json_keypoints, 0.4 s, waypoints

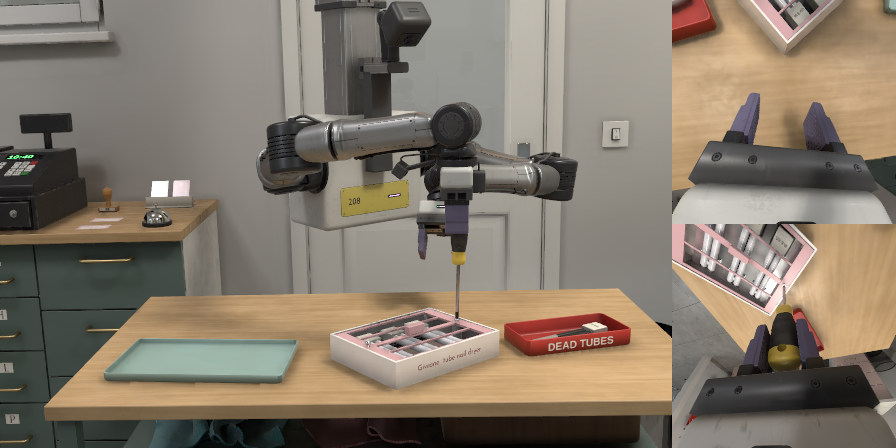R 654 -236 220, 0 0 -100, -74 68 0, 31. L 483 -132 126, 42 -49 -76, -76 -65 0, 56. Base. Camera 1675 -1148 496, -82 53 -19, 55 84 -3
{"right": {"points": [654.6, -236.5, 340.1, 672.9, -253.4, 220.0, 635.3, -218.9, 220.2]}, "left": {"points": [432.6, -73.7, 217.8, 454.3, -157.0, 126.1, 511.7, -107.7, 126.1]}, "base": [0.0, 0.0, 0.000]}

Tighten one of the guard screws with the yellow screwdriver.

{"right": {"points": [654.0, -235.6, 345.2, 671.1, -246.3, 225.1, 635.8, -224.6, 225.3]}, "left": {"points": [432.4, -73.6, 217.9, 454.0, -156.9, 126.1, 511.4, -107.6, 126.1]}, "base": [-0.1, 0.0, 0.000]}
